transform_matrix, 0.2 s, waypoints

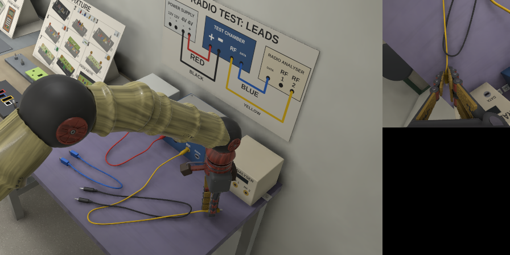R 666 -92 36, 3 0 -100, 57 82 2, 10. Camera 100 -492 918, 56 50 -66, 72 -69 9
matrix: -0.822 0.568 0.027 0.666 0.569 0.823 0.002 -0.092 -0.021 0.017 -1.000 0.036; gripper: 0.010

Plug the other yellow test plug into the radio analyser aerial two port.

matrix: -0.853 0.512 0.104 0.671 0.513 0.858 -0.017 -0.096 -0.098 0.039 -0.994 0.054; gripper: 0.000
